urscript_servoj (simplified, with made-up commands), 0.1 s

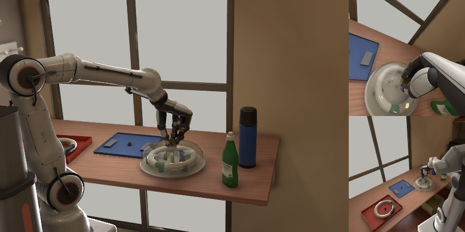R joints 24 -16 124 -3 42 -22, 507 -152 869, -1 2 -100, 96 -29 -1, 15, tips 22 48 176, 34 84 178, 9 84 177, -14 59 81, -31 58 73. Torso joints 278. Base. Camera -749 -806 1433, 85 43 -31, 44 -90 -3
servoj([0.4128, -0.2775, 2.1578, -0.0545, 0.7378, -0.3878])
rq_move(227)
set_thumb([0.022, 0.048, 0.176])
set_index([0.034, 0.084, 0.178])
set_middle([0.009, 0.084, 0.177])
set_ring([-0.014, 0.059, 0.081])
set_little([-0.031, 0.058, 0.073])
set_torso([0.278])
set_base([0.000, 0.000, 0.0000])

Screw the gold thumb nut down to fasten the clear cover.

servoj([0.3313, -0.2877, 2.1677, -0.3490, 0.7438, 0.0533])
rq_move(255)
set_thumb([0.023, 0.062, 0.171])
set_index([0.032, 0.076, 0.176])
set_middle([0.009, 0.077, 0.175])
set_ring([-0.015, 0.061, 0.080])
set_little([-0.031, 0.059, 0.072])
set_base([0.000, 0.000, -0.0001])
